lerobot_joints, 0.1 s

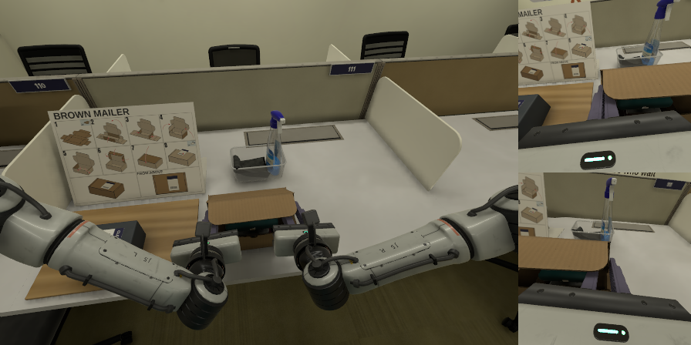R joints 65 36 -114 118 -14 -85 115, 513 -139 868, 91 -2 -42, -5 -100 -6, 22. L joints 79 14 -129 111 4 -93 131, 512 67 868, 90 3 -43, 5 -100 4, 2. Torso joints 394. Base. Camera 151 -10 1366, 71 -9 -70, -13 -99 0
{"right_j1.pos": 64.5, "right_j2.pos": 36.2, "right_j3.pos": -113.8, "right_j4.pos": 117.7, "right_j5.pos": -14.0, "right_j6.pos": -85.2, "right_j7.pos": 115.1, "right_grip.pos": 17, "left_j1.pos": 79.1, "left_j2.pos": 13.6, "left_j3.pos": -128.6, "left_j4.pos": 111.2, "left_j5.pos": 4.1, "left_j6.pos": -93.0, "left_j7.pos": 131.1, "left_grip.pos": 2, "t1.pos": 393.9, "forward.pos": 0.0, "left.pos": 0.0, "turn_left.pos": 0.0}

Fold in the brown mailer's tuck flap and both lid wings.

{"right_j1.pos": 63.5, "right_j2.pos": 37.5, "right_j3.pos": -113.9, "right_j4.pos": 123.5, "right_j5.pos": -15.4, "right_j6.pos": -90.1, "right_j7.pos": 113.8, "right_grip.pos": 17, "left_j1.pos": 79.0, "left_j2.pos": 13.5, "left_j3.pos": -128.6, "left_j4.pos": 111.1, "left_j5.pos": 3.9, "left_j6.pos": -93.1, "left_j7.pos": 131.1, "left_grip.pos": 0, "t1.pos": 393.9, "forward.pos": 0.0, "left.pos": 0.0, "turn_left.pos": 0.0}
